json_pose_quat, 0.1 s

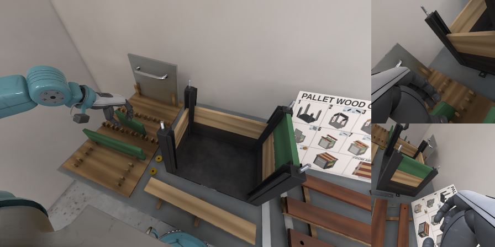R 399 -499 338, 0 0 -100, 64 77 0, 19, tips 17 23 106, 17 71 107, 6 44 74. L 412 358 187, 1 0 -100, -96 29 -1, 25, tips 15 -27 125, 23 -66 126, 7 -66 126. Base. Head 20 49. Camera 172 27 557, 62 23 -75, 35 -94 0
{"right": {"position": [0.399, -0.499, 0.338], "rotation": [0.000, 0.343, 0.939, 0.001], "gripper": 0.019, "thumb": [0.017, 0.023, 0.106], "index": [0.017, 0.071, 0.107], "middle": [0.006, 0.044, 0.074]}, "left": {"position": [0.412, 0.358, 0.187], "rotation": [0.001, -0.598, 0.802, -0.003], "gripper": 0.025, "thumb": [0.015, -0.027, 0.125], "index": [0.023, -0.066, 0.126], "middle": [0.007, -0.066, 0.126]}, "base": [0.000, 0.000, 0.000], "head": [0.353, 0.850]}

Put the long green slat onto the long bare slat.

{"right": {"position": [0.399, -0.499, 0.339], "gripper": 0.020, "thumb": [0.016, 0.023, 0.106], "index": [0.017, 0.071, 0.108]}, "left": {"position": [0.391, 0.400, 0.160], "rotation": [0.003, -0.656, 0.755, 0.001], "gripper": 0.024}, "head": [0.351, 0.851]}
